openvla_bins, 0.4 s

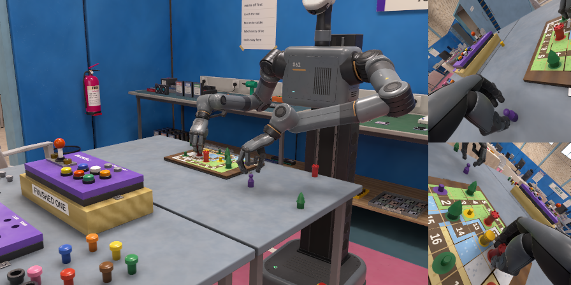R -62 31 1755, -5 97 22, -30 20 -93, 15, tips 17 30 123, 25 61 124, 6 61 124, -14 43 56. L 133 94 1420, -3 97 25, 98 -2 18, 30, tips 17 -23 124, 26 -69 125, 6 -70 124, -13 -40 66. Base. Camera 511, 0 -97 -25

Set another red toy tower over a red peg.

128 128 128 128 128 128 55 128 121 129 128 132 128 128 134 129 128 128 128 127 154 135 128 127 126 64 128 124 128 128 131 128 128 130 129 128 128 128 128 128 128
